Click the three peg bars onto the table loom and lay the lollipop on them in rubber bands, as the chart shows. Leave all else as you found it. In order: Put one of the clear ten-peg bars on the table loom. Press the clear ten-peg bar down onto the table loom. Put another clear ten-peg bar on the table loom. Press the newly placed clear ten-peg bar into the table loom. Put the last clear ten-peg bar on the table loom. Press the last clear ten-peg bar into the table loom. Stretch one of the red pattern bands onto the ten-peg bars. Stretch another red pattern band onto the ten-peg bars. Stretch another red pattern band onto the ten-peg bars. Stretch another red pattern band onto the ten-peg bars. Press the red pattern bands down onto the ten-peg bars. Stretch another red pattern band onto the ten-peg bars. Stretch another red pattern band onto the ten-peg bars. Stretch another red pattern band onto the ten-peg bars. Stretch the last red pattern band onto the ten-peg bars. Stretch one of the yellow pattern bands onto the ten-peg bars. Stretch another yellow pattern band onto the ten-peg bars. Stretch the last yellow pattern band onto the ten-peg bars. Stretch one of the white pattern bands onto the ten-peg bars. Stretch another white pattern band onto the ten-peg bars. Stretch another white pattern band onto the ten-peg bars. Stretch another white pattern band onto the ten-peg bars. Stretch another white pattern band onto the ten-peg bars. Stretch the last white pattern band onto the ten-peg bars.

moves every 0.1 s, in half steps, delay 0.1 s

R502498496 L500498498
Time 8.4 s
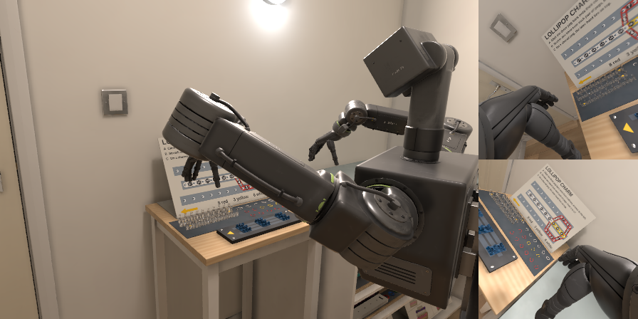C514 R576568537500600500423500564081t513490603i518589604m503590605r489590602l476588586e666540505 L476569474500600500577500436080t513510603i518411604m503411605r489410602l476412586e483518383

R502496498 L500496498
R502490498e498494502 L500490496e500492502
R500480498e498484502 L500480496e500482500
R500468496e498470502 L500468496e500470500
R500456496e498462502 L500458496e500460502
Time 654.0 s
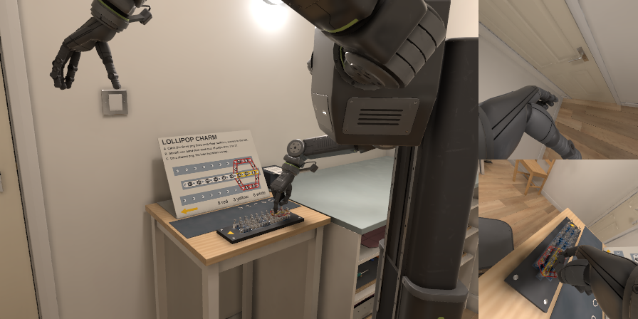C514 R540606523511599508419514444000t528565579i523587604m505534554r492531549l482532546e613535500 L429503412500600500600500492080t513510603i518411604m503411605r489410602l476412586e487451342

R506466490500500500500
R502460494500504502500i501501500
R498466492498508504500i499502499
R490480484496518506500
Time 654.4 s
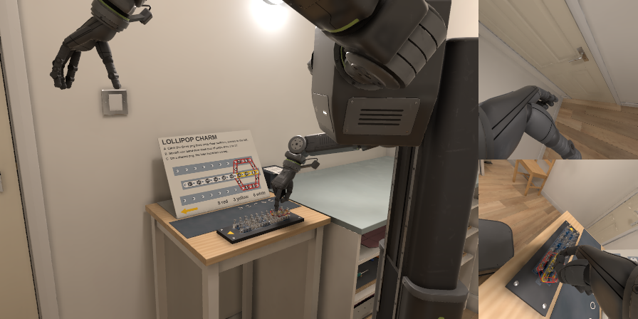C514 R540602521511599508418514444000t528565579i526590603m505534554r492531549l482532546e615533499 L429503412500600500600500492080t513510603i518411604m503411605r489410602l476412586e487451342

R484492476494526510500i499502499
R480500470494534512500
R477504466494538514500
R479506468494536514500
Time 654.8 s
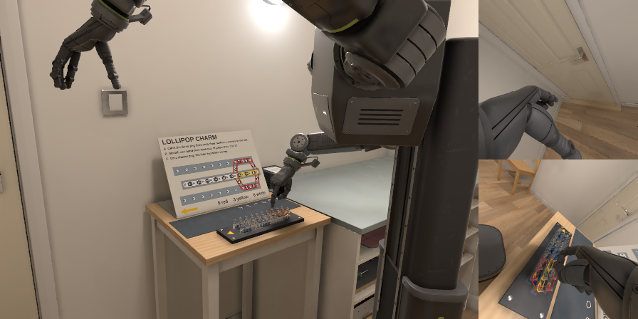C514 R538600518507600504411509455000t528565579i524592602m505534554r492531549l482532546e616535494 L429503412500600500600500492080t513510603i518411604m503411605r489410602l476412586e487451342

R484504472494530512500e503512454
R490502480496520508500
R494502488498514506500
R498502494
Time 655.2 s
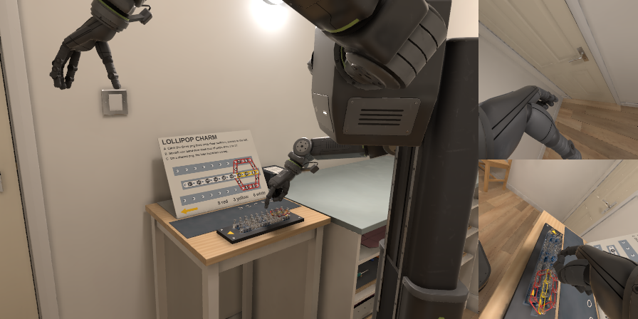C514 R534600513501600500404501471000t528565579i524592602m505534554r492531549l482532546e616537485 L429503412500600500600500492080t513510603i518411604m503411605r489410602l476412586e487451342

R500500496
hold
hold
hold
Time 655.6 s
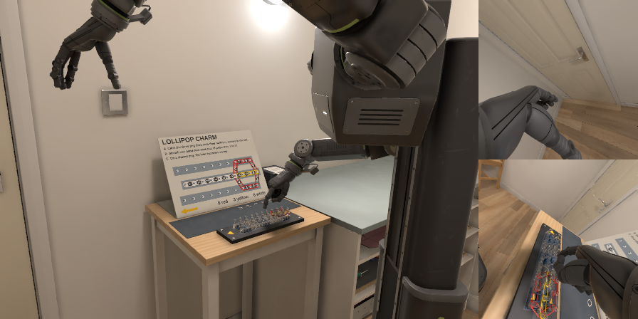C514 R534601512500600500403500475000t528565579i524592602m505534554r492531549l482532546e617538484 L429503412500600500600500492080t513510603i518411604m503411605r489410602l476412586e487451342

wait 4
Rt500500501
Rt499494509i497500501m500500501
Rt497475521i494499501m500501503r500501501
Rt491445526i491497502m500502506r500501503l500500501
Rt489437518i492496501m500501505r500502505l501500501
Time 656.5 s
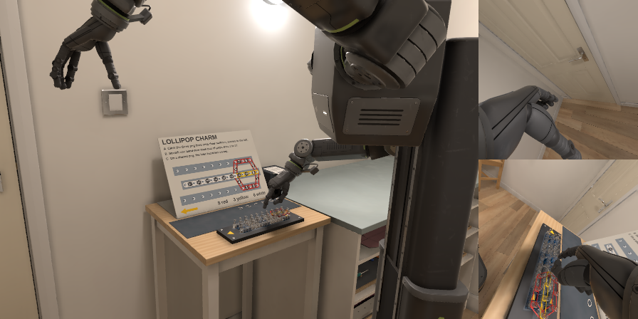C514 R534601512500600500403500475000t527553592i520592603m505534555r492532550l482532546e617538484 L429503412500600500600500492080t513510603i518411604m503411605r489410602l476412586e487451342

Rt488446505i494497501m500502506l501501503
Rt492468497
Rt495485497
Rr500500501
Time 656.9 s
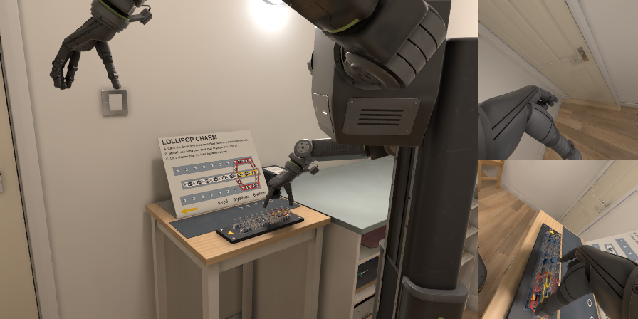C514 R534601512500600500403500475057t514493604i513589604m505536562r492533554l482532549e617538484 L429503412500600500600500492080t513510603i518411604m503411605r489410602l476412586e487451342

Rt499502500i500496501l500500501
R498500506500502500500t500509499i500489497
R496500516500504500500t500513495i500483490
R489502540498508500500t500514489i500485487
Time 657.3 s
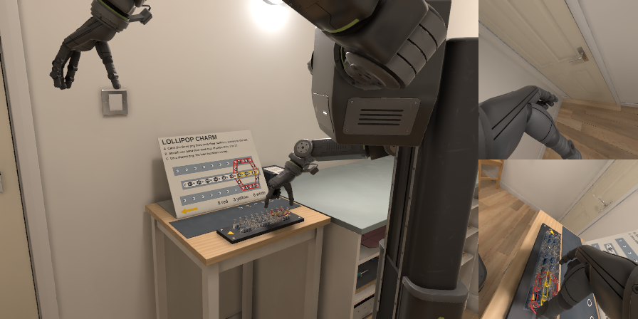C514 R534601513500600500403500475050t513496604i513580604m505537562r492533555l482532550e617538484 L429503412500600500600500492080t513510603i518411604m503411605r489410602l476412586e487451342

R481504564496514500500t500512488i500489490
R473506588496520500500t500511491i500490496
R468506605496524498500t501511496i501490499
R466506613496526498500t501510498i502488499
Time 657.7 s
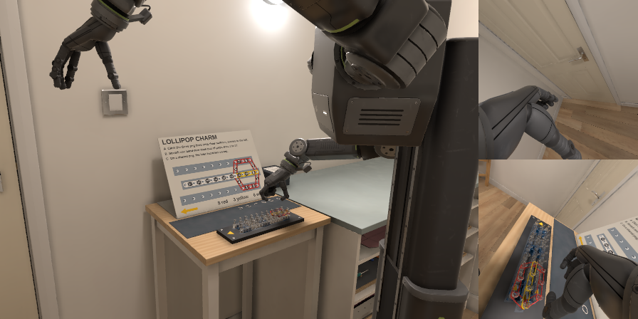C514 R530602524500600498401500483027t513511592i513564592m505537562r492533555l482532550e613540489 L429503412500600500600500492080t513510603i518411604m503411605r489410602l476412586e487451342

R466506613496526498500t501511500i501492500
R470504602496524500500t501508500
R473504588498522500500i500496500
R479508572498518500500t500505500
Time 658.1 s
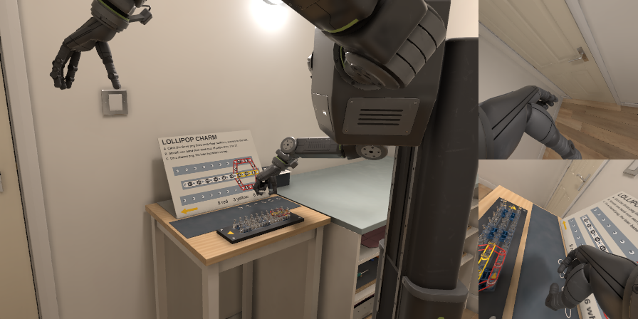C514 R524603542500600494400500497010t514523591i515555592m505537562r492533555l482532550e604544500 L429503412500600500600500492080t513510603i518411604m503411605r489410602l476412586e487451342

R483514560498514500500t499496499i500496499
R487526546i500499500
R491534536500506500500t500501499
R494536522t500502499i500498499
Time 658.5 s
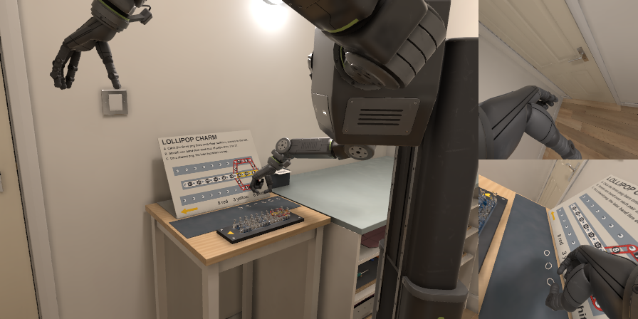C514 R521606552500600492400500505011t514521590i515552592m505537562r492533555l482532550e597545506 L429503412500600500600500492080t513510603i518411604m503411605r489410602l476412586e487451342

R496528514502502500500t501505499i501496498m500500497r500500498l500501498
R500518506t501501500i500501500m500500501r500501500l500501500
Ri500500501m500500501
Rt500502500i500499500m501500500r500501500l501500500
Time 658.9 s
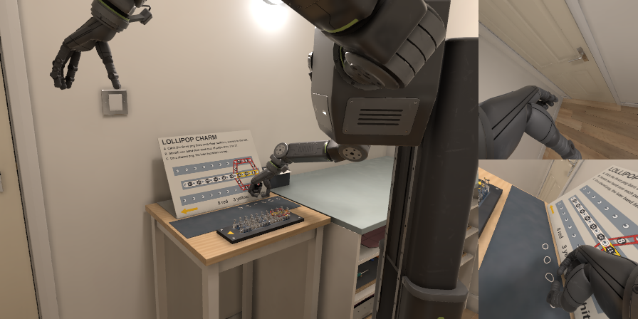C514 R520611554500600493400500506006t515525590i515551591m505536561r492534554l482533549e593547507 L429503412500600500600500492080t513510603i518411604m503411605r489410602l476412586e487451342

Rt500501500i500501500m500500501r500500501l500500501
hold
Rt500500501m500500501
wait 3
R500506498t500504500i500497501
R496516496t500503499i500498500r500500499
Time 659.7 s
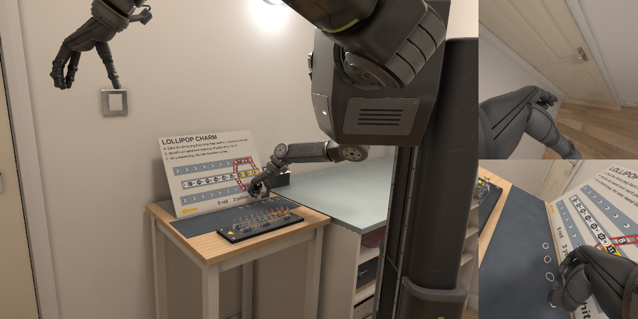C514 R520611554500600493400500506006t515526591i515553591m506536563r492534556l482533550e593547507 L429503412500600500600500492080t513510603i518411604m503411605r489410602l476412586e487451342

R496526496t500505498i500496498m500500497r500500497l501500498
R496530496t500499500i500499500m499500500r500499500l501500500
R498526496t500501499i500497499m500500499r499500500l500500499
R500520496t500499501i500500501m500500501r500500502l500500501
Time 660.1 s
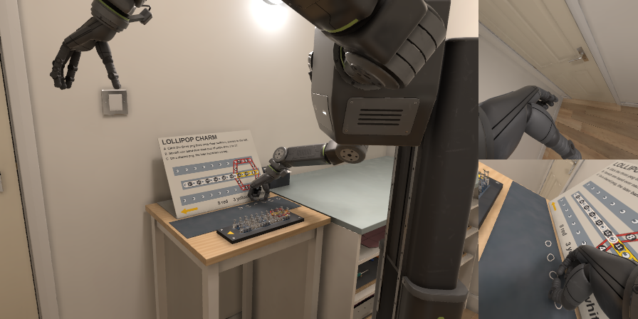C514 R520616554500600493400500506001t515529590i515549591m505536561r492534554l482533549e591548507 L429503412500600500600500492080t513510603i518411604m503411605r489410602l476412586e487451342

R502512498t500501500i500499500
Rt500503499i500497499m500500499r500500498l500500499
Rt500501500i500499500m500500501r499500500l500499500
Ri500500501r499500500
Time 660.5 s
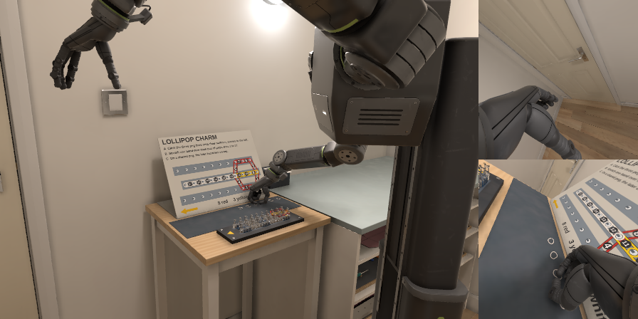C514 R520618554500600493400500506000t515531590i515548591m506536561r492534555l482533549e590549507 L429503412500600500600500492080t513510603i518411604m503411605r489410602l476412586e487451342

Rt500499501r500500501l500500501
Ri500502501
Rt500504500i501496500
Ri500495500
Rt500504500
Rt500504500i500496499
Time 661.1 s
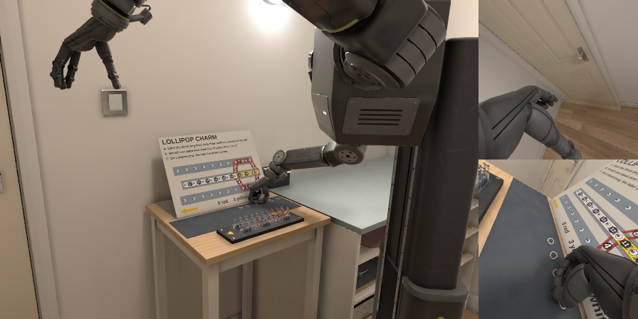C514 R519618554500600493400500506000t515533590i516544592m506536562r492534555l482533550e590549507 L429503412500600500600500492080t513510603i518411604m503411605r489410602l476412586e487451342

Ri501496499
Rt500504500i501496499
Rt500504500i501495499
Rt500502499i500498499
Rt500505497i500495497m500500498r500500498l501500498
Ri501494496m500500497
Rr500500497
R504496498m500500497l501500498
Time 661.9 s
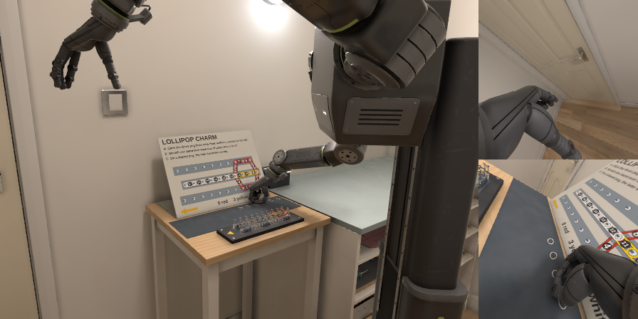C514 R519618554500600493400500506000t514535591i516543592m506536561r492534554l482533549e590549507 L429503412500600500600500492080t513510603i518411604m503411605r489410602l476412586e487451342

R506490498m500500497r500500498
R508486498r500500498l500500498
R508482498m500500497r500500498l500500498
R502486498r500500498
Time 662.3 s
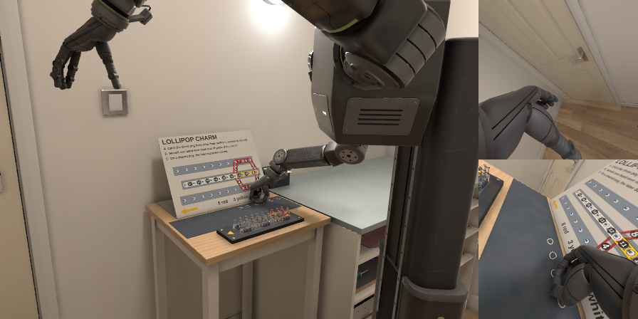C514 R520617554500600493400500506000t515535591i517543592m506536557r492534552l483533547e591549507 L429503412500600500600500492080t513510603i518411604m503411605r489410602l476412586e487451342

R494488498m500500498r500501498l500501498
R488492498m500501498
R488494498
R492500498r500501499l500501499
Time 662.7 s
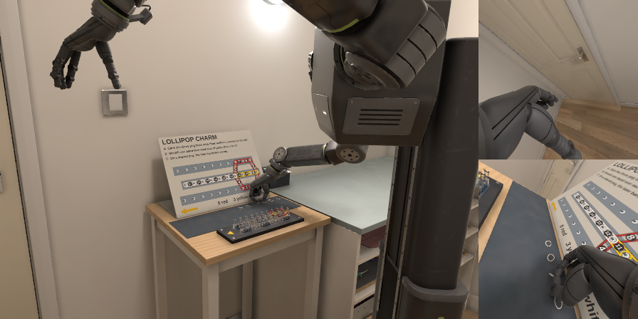C514 R519615554500600493400500506000t515535591i517543592m506537555r492534549l482534545e591548507 L429503412500600500600500492080t513510603i518411604m503411605r489410602l476412586e487451342

R496504498
hold
R500502498
hold
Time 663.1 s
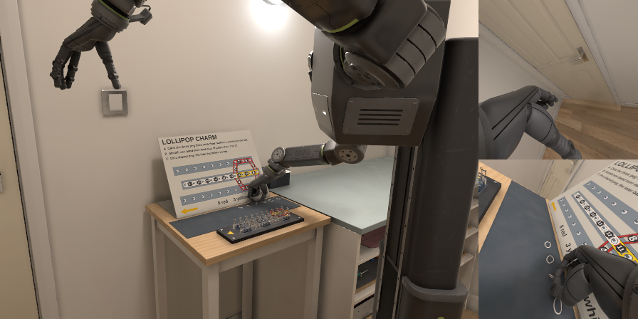C514 R518615554500600493400500506000t515535591i517543592m506537554r492535548l482535544e590549508 L429503412500600500600500492080t513510603i518411604m503411605r489410602l476412586e487451342

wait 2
Rt500505497i500495497m500500501l500500501
Rt500502498i500499498m500499504r500500502l500500502
Rt499498499i499503499m500499506r500499505l500499503
Rt500497499i499504499m500499507r500498506l501498505
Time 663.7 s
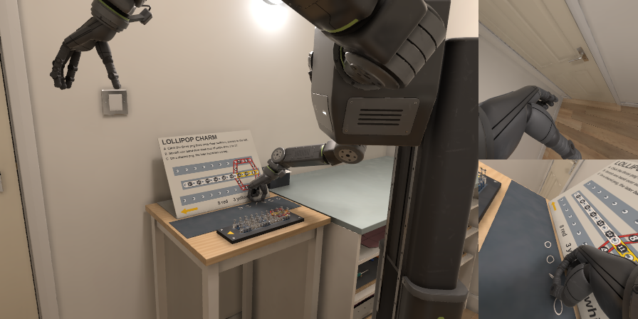C514 R518615554500600493400500506000t515535591i517543592m506537556r492535549l482535545e590549507 L429503412500600500600500492080t513510603i518411604m503411605r489410602l476412586e487451342

Rt499496500i498504500r500500503
Rt500498500i499502500r500500502
Rr500500502l500500502
Rl500500501
hold
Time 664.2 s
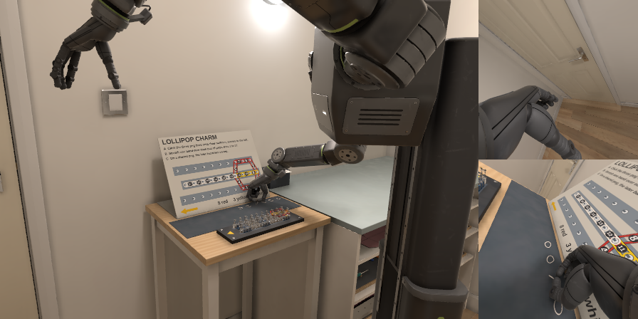C514 R518615554500600493400500506000t515532590i515547591m506536562r492534555l482533550e590549507 L429503412500600500600500492080t513510603i518411604m503411605r489410602l476412586e487451342

hold
Rt500505500i501496500
hold
Ri501496500
Rt500504500i500496499
Rt500504500i500495499
